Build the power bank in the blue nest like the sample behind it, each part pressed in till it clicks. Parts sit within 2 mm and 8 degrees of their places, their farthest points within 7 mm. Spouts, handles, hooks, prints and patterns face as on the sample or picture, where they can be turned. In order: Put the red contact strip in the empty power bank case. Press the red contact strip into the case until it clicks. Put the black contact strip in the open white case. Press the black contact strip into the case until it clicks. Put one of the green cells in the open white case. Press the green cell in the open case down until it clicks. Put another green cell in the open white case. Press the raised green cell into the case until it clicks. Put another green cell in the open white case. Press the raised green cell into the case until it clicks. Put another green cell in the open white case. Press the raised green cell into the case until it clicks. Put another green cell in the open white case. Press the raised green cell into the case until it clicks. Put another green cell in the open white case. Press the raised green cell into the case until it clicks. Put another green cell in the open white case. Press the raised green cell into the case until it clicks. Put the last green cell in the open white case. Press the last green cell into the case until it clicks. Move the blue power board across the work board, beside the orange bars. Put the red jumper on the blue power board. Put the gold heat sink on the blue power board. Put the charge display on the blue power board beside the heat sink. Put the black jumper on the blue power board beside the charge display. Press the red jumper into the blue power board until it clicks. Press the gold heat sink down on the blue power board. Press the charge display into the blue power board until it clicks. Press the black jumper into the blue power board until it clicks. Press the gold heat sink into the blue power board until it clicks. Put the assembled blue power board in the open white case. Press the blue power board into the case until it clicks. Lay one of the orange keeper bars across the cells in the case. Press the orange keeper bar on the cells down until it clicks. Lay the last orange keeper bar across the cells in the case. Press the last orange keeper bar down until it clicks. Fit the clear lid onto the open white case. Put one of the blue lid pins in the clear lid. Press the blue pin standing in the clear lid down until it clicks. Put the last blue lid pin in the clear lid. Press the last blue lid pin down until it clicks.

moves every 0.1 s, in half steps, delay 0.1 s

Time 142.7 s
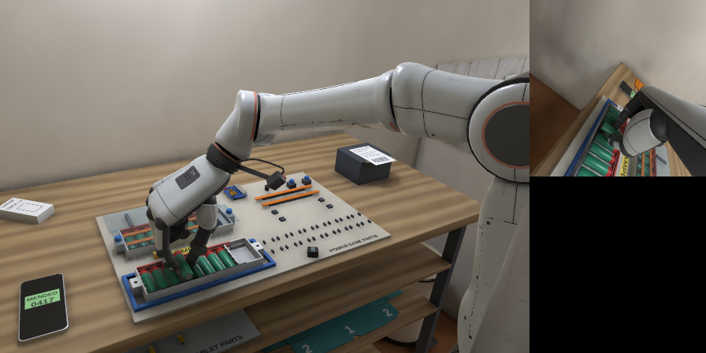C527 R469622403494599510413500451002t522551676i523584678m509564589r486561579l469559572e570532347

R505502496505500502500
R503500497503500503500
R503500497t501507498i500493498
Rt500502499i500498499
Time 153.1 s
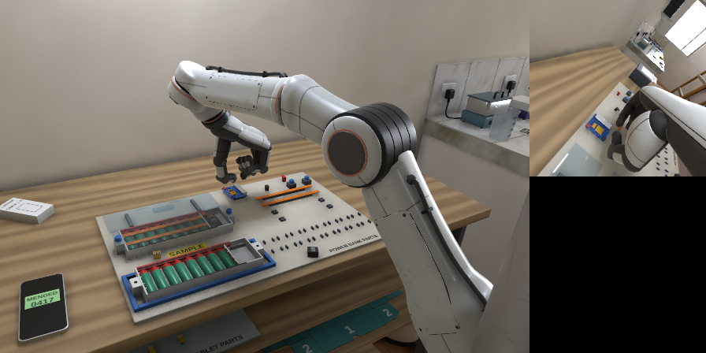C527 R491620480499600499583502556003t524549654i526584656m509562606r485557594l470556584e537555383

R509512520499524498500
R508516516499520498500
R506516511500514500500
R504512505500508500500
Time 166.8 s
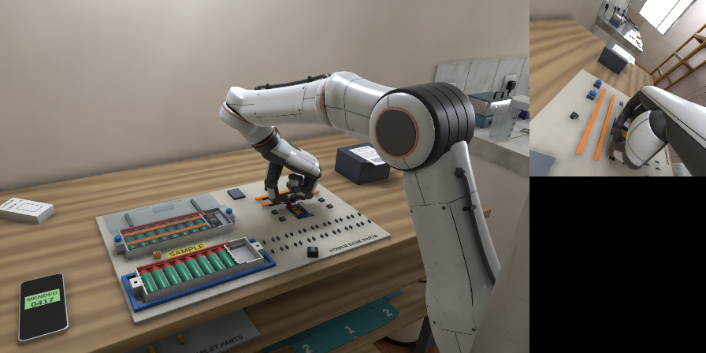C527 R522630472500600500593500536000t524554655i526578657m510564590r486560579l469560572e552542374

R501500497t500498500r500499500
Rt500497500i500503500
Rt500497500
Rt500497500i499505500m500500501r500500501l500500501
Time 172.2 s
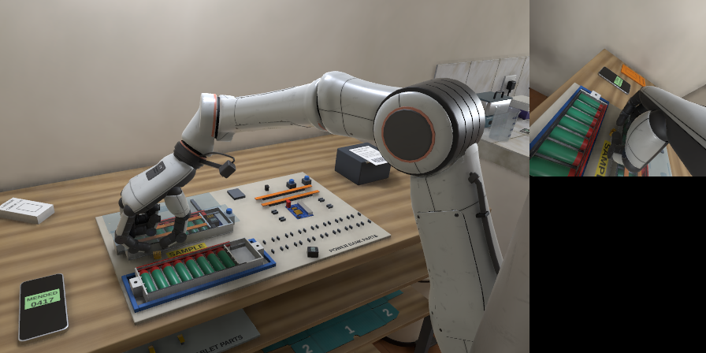C527 R452629418500600499408499460004t524548655i525586656m509562605r486557594l469556584e551539366

R502508499
hold
hold
Rt500505500i500496500
hold
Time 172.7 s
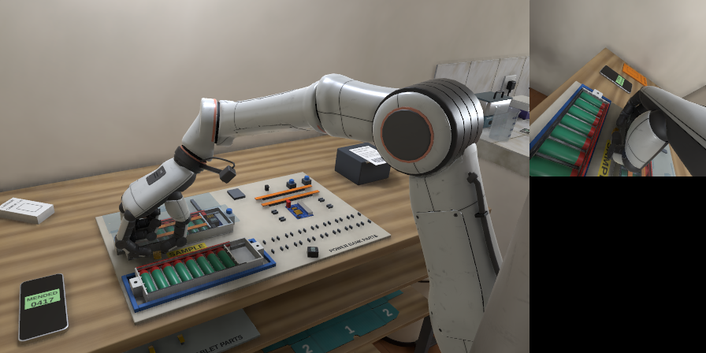C527 R452631418500600499408499460004t524548655i525586656m509562605r486557594l469556584e551540366

R501500497i500495500
Rt500503500i500495500
Rt500498500i500499500
Rt501501499i501499499m500500499r500500499
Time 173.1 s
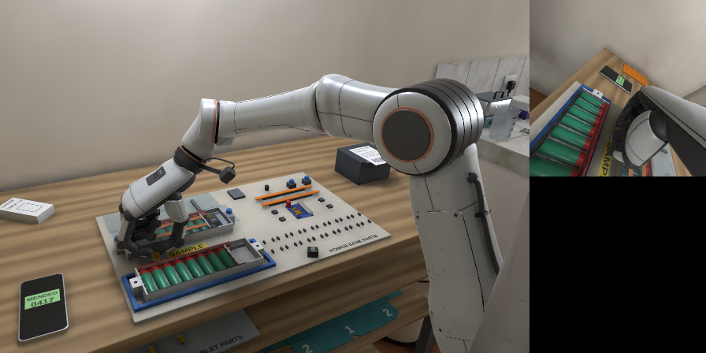C527 R452631418500600499408499460000t524553655i526582657m509562605r486557594l469556584e551540366

Rt501503497i501497497m500500496r500500496l501500497
Rt501506497i501494497m500499495l501501496
Rm500500495r500500496
Rm500500495r500500496l501501496
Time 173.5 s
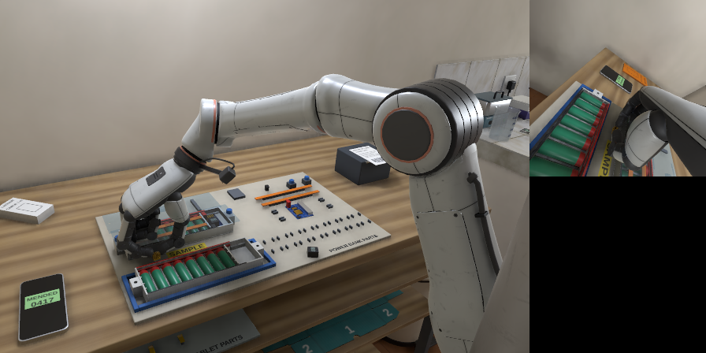C527 R452631418500600499408499460000t525552654i526581656m509561601r486557590l470556581e551540366

Rm500500496r500500496
Rm500500496r500501496l500501497
Rm500500496r500501496l500501497
R502496499m500500496r499501496l500501497
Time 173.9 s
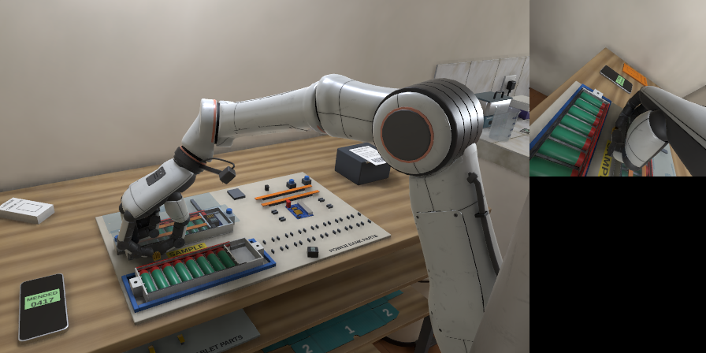C527 R452631418500600499408499460000t525552654i526581656m509562596r486557586l470557577e551540366

R502492499m500500496r499501496l500501497
R507484502502500499500
R515470507m500502498r500502498l500501498
R533462520503500501500
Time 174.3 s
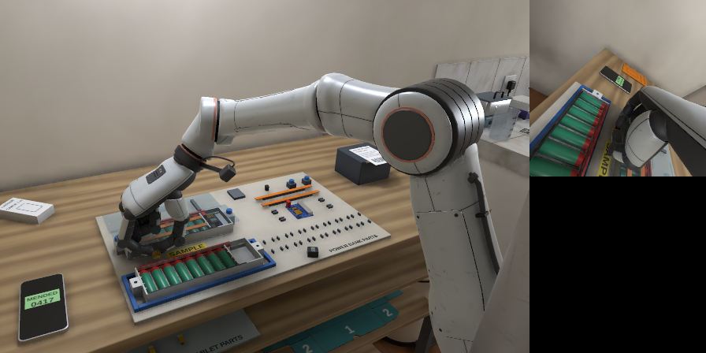C527 R453630418500600500408500460000t525552654i526581656m509562591r486558581l469559574e552539365

R560468542506502500500
R582476557508502499500m500501499r499502499
R593484564508502499500
R599488568510504498500
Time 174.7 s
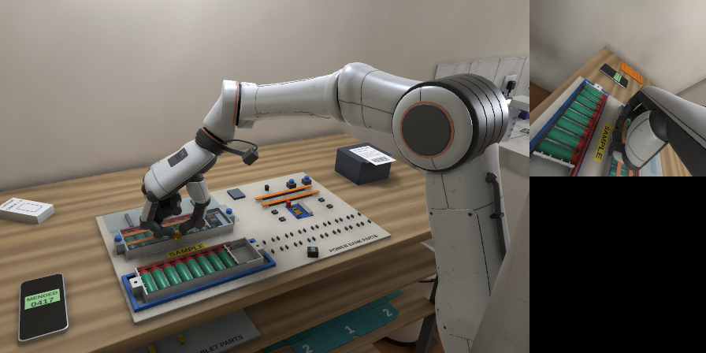C527 R464623427499600504408501461000t525552654i526581656m509564590r486560580l469560572e557537364

R599492568509504497500
R597494567509502497500
R599498568509502497500
R599498568510504498500
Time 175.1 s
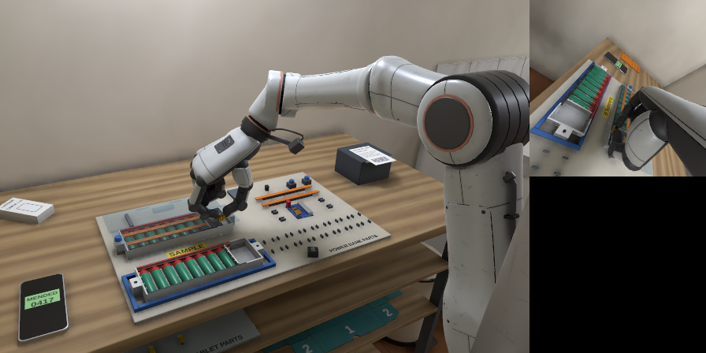C527 R485621442499599511407504463000t525552654i526581656m509564589r485561579l469560572e564536364

R600500570510504498500
R598502567509502497500
R599506568511502496500
R591510565511504496500
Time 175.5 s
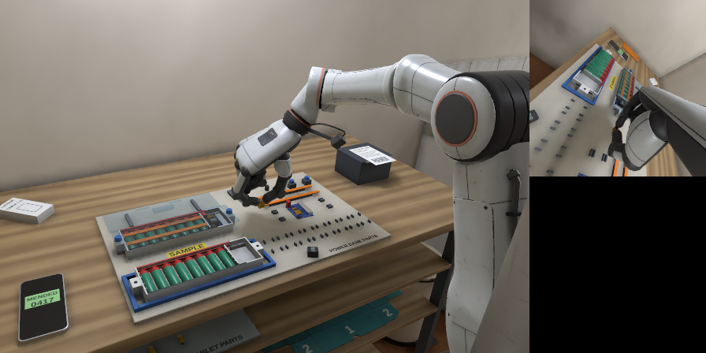C527 R509621460500598519406507466000t525552654i526581656m509564589r485561579l469560572e570536367

R579514554509504497500
R559518540
R531520521504500499500
R511520507
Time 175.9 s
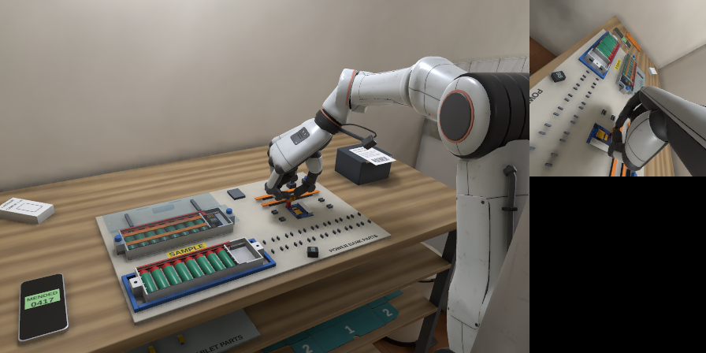C527 R524624470501597524406509468000t525552654i526581656m509564589r485561579l469560572e572537371

hold
hold
R501498497501500497500
hold
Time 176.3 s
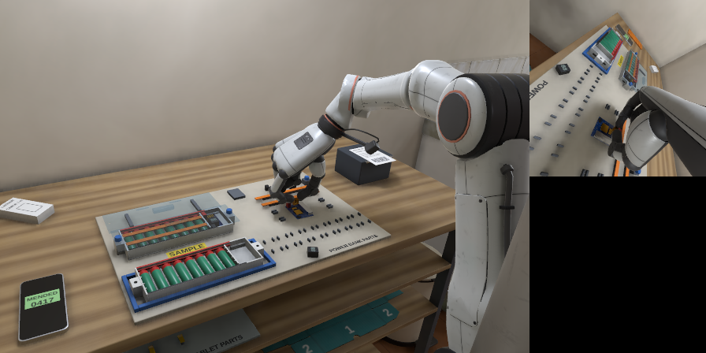C527 R525627472501597525406509468000t525552654i526581656m509564589r485561579l469560572e572538372

hold
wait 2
R499498498
hold
hold
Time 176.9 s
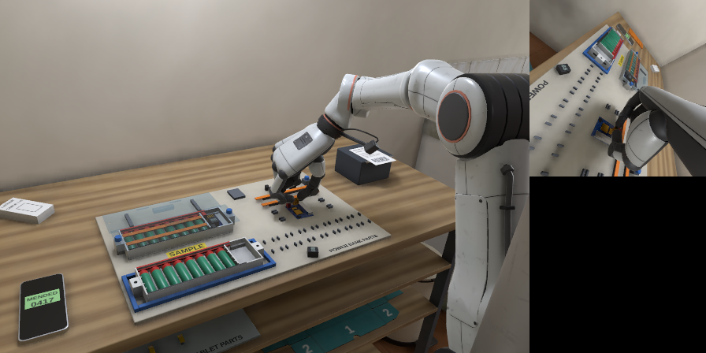C527 R525627471502597525406510468000t525552654i526581656m509564589r485561579l469560572e572538372

hold
R502506499501500502500
R502514499
R501514497
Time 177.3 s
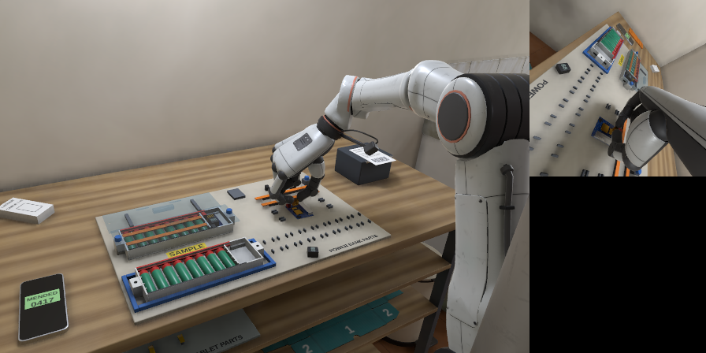C527 R525628472502597525406510468000t525552654i526581656m509564589r485561579l469560572e572538372

R499508498
R498502494
R499500492498500501500
R501498496485500501500
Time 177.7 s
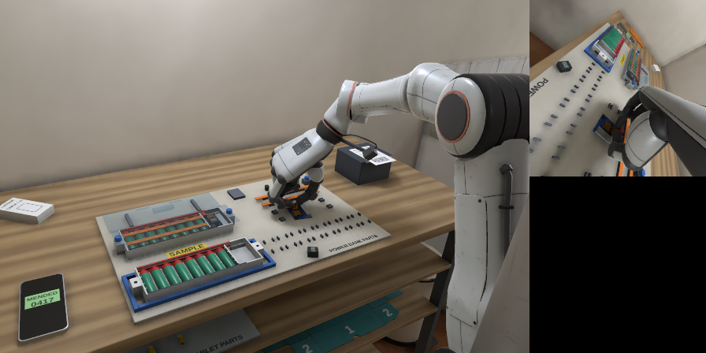C527 R524630471501597525406509468000t525552654i526581656m509564589r485561579l469560572e572538372

R501500504473500501500
R501502508467500503500
R503502508467500503500
R503500508479500501500
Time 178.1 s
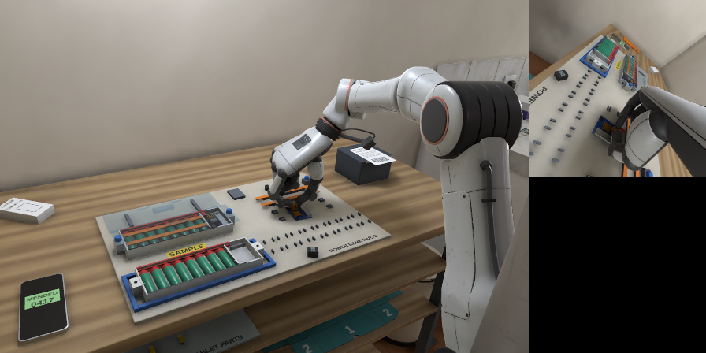C527 R524630471500600506406502467000t525552654i526581656m509564589r485561579l469560572e571542382

R502500506t500504498i501495498
R503500501t500502499i500498499
Rt500499500i500501500
Rt500498500i500502500
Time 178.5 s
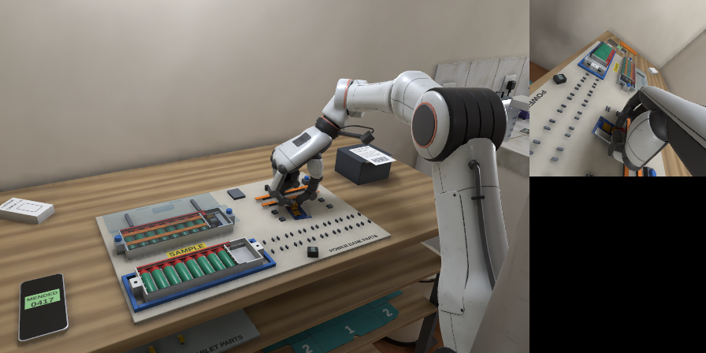C527 R524630471499600500406499467000t525552654i526581656m509564589r485561579l469560572e570546388

Rt500497500i500503500
Rt500497500i500503500
hold
hold
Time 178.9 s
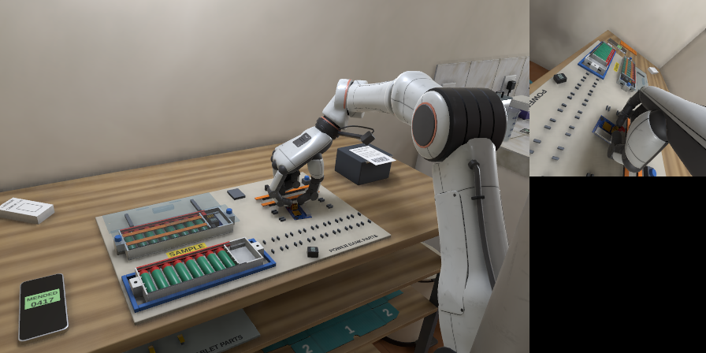C527 R525631472500600500406499467004t524549654i526584656m509564589r485561579l469560572e570546388

Ri499501500m500498507r500499502l500500503
Rm500499508r500497509l501497507
Rm500500508r501498506l500498504
Rm500500503r500499503l500499502
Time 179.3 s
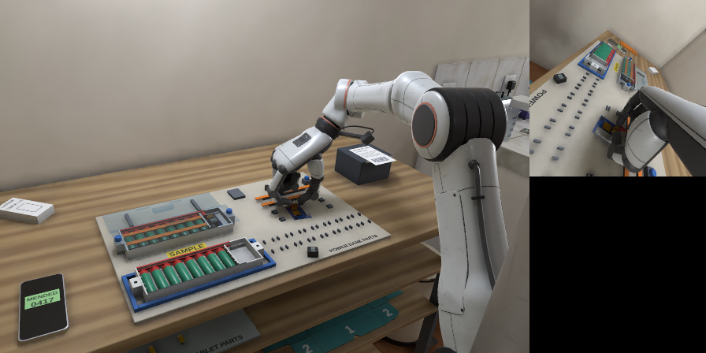C527 R525631472500600500406500467005t524548654i525586656m509563596r486559585l469558577e570546388

Rm500500503r500500503l501500502
Rm500500503l501500502
R502494499r500500503l501500502
R501488497500502500500m500499502r500499502l500499502
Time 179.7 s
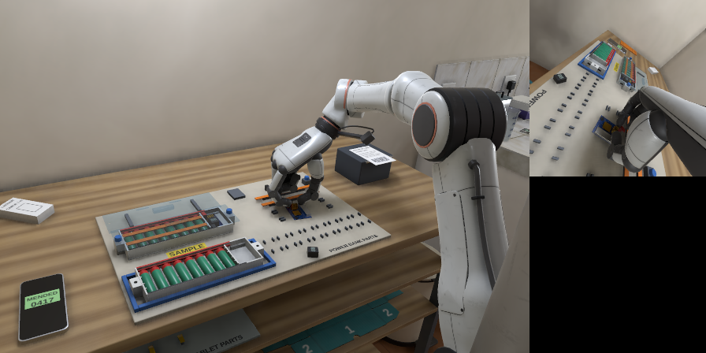C527 R525630472500600500406500467005t524548654i525586656m509563600r486558589l469557580e570546388

R503486486500516500500m499500502r500499502
R507488472503532501500m499500503r500500502l500500502
R510488458505548502500m500500503r500500503l501500502
R513488448507558502500
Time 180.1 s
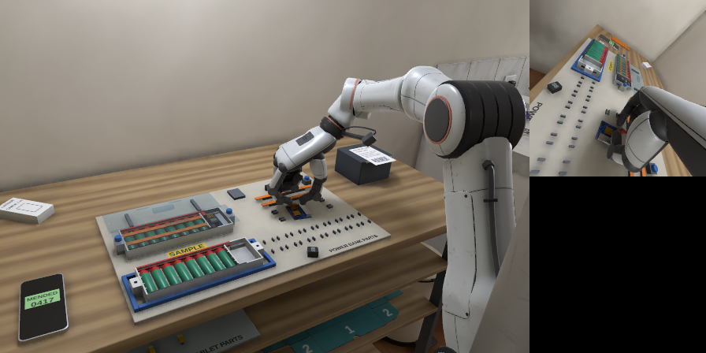C527 R526628467499600501401500489005t524548654i525586656m509562603r486558592l469557582e573539376

R513488442506566500500m500500502l501499501
R512490440506570500500l501499501
R511492443508564497500
R511492447508560497500l500500501
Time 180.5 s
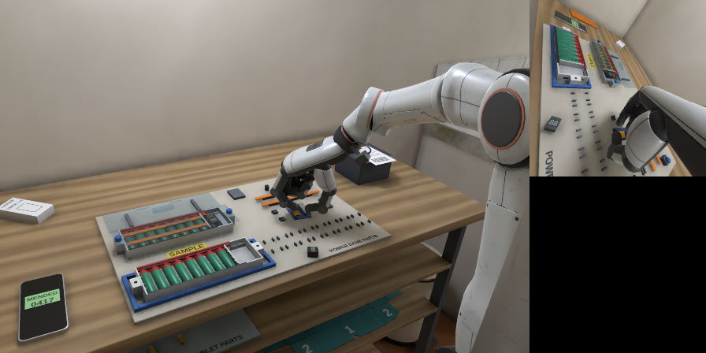C527 R529627455502600505408500538004t524548654i525586656m509562605r486557594l470555584e577531347

R509492454506554498500
R509494461503544497500
R507496466503538497500
R506496468503538497500
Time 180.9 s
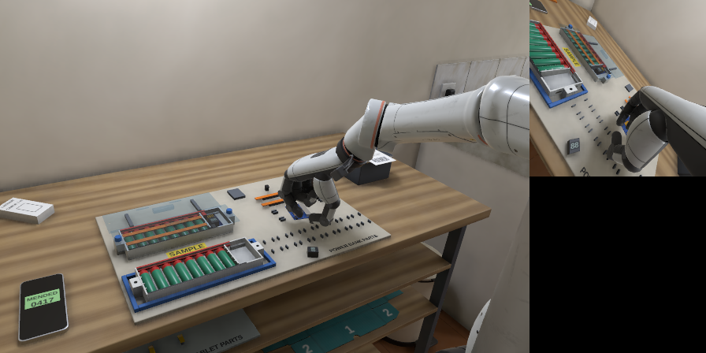C527 R531626447505600506425500566004t524548654i525586656m509562605r486557594l470556585e580531331

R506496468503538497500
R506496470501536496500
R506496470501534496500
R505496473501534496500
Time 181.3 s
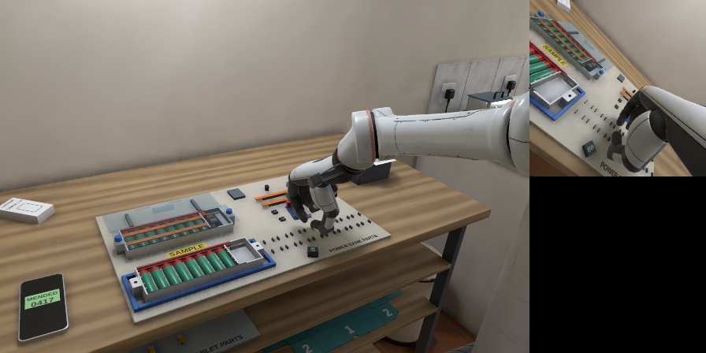C527 R532625439510599505450500586004t524548654i525586656m509562605r486557594l470556585e587534318

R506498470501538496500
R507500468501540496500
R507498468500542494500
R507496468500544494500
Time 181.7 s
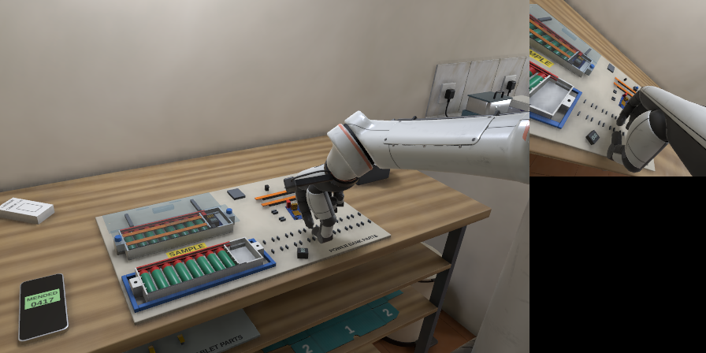C527 R534625433512599503474500597004t524548654i525586656m509562605r486557594l470556585e592535316

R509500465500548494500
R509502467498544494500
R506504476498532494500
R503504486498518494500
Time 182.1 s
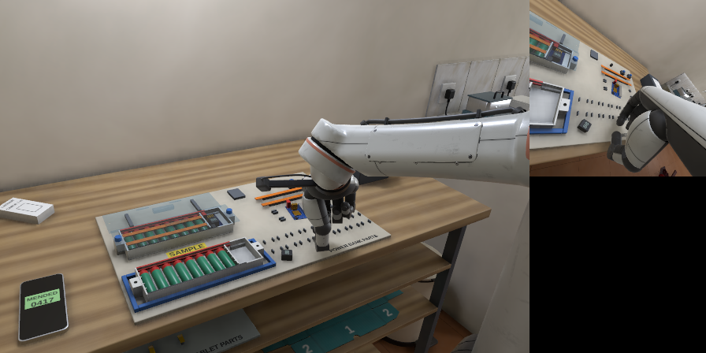C527 R536625426516599500509499600004t524548654i525586656m509562605r486557594l470556585e596535320

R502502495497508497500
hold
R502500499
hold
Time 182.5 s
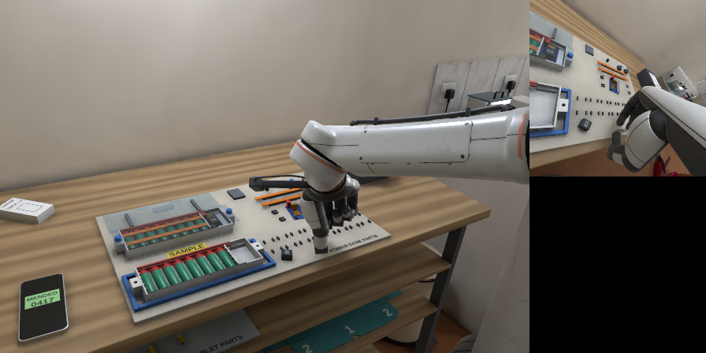C527 R536625425517599498512500599004t524548654i525586656m509562605r486557594l470556585e595534321

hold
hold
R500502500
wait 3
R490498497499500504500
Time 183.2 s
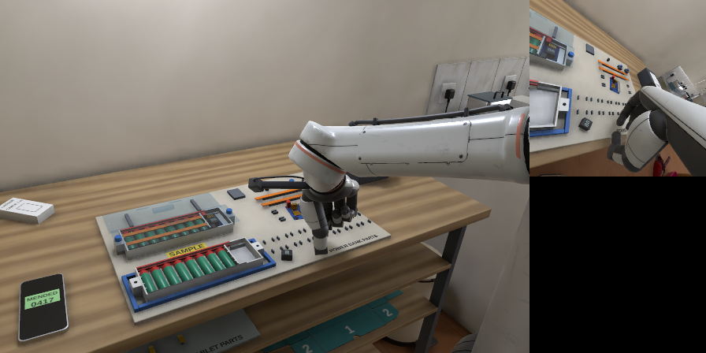C527 R536625425517598498512500599004t524548654i525586656m509562605r486557594l470556585e595534321

R476498494502502510500
R458496490502502516500
R446496486501502521500
R453500487502502518500
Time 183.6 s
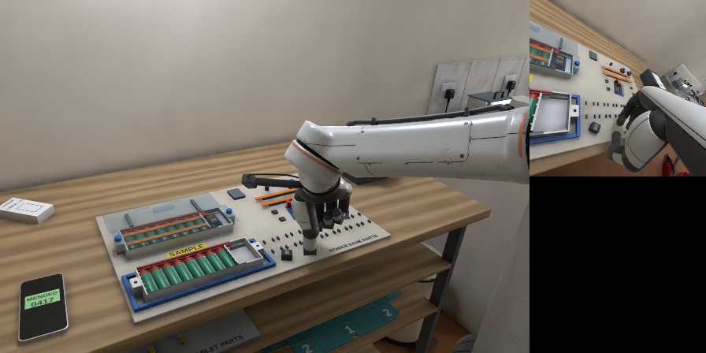C527 R528625423509600498513501599004t524548654i525586656m509562605r486557594l470556585e596534321

R469504492501502515500
R486502497
R497500499
hold
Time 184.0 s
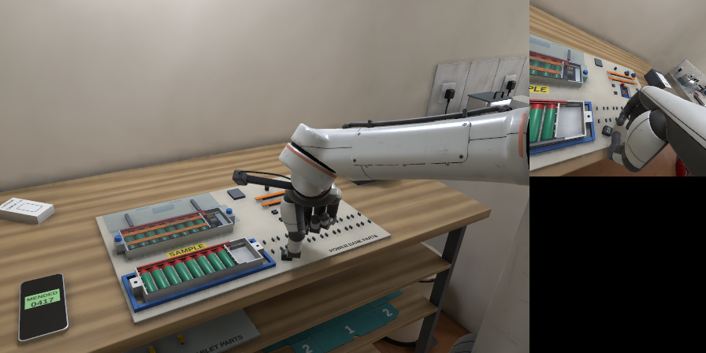C527 R522626421501600499515501599004t524548654i525586656m509562605r486557594l470556585e597534322

hold
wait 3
R503498501
hold
hold
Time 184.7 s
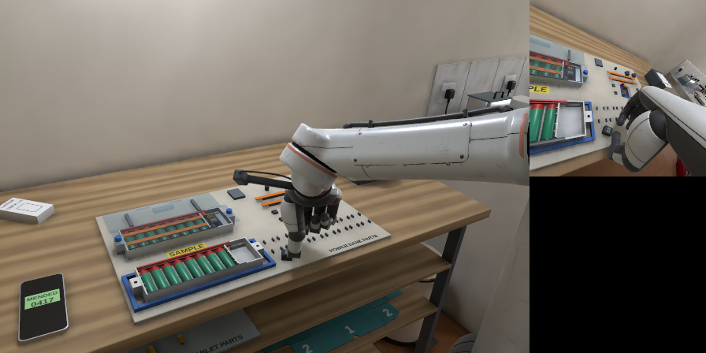C527 R522625422500600499515501599004t524548654i525586656m509562605r486557594l470556585e597534322

hold
R494506502
R490512502
R488514502
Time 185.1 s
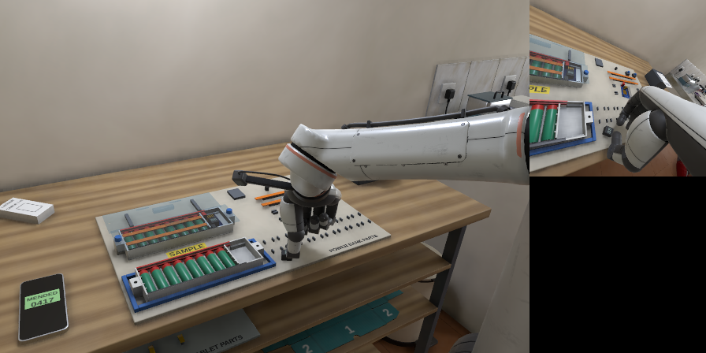C527 R521626422500600499514501599004t524548654i525586656m509562605r486557594l470556585e596534323

R490514502
R494516500
R498514501
R500508500
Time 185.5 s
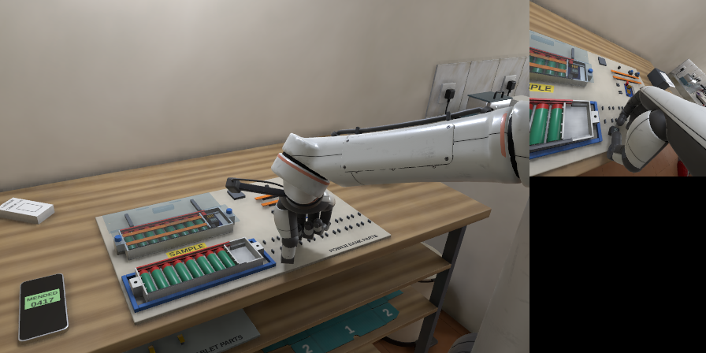C527 R519630422500600499514501599004t524548654i525586656m509562605r486557594l470556585e594533325

hold
hold
Rt500502500i500497500
Rt500504500i501495500
R503500501
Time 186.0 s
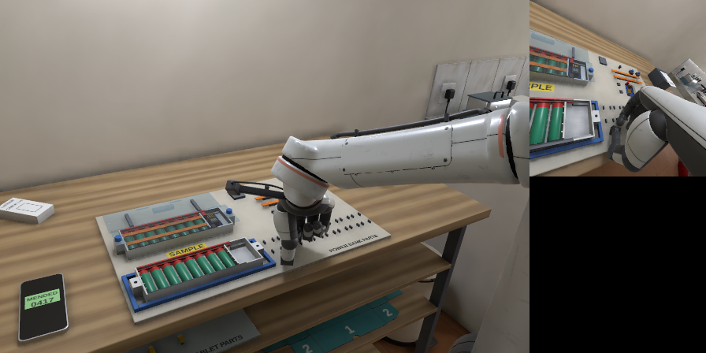C527 R519631422500600499515501599004t525549654i525586657m509562605r486557594l470556585e594533325

Rt500499500i500498500
Rt500501499i500498499l501500499
Rt500503498i500496498m500500496r500500496l501500497
Rt501506498i501495497l501501496
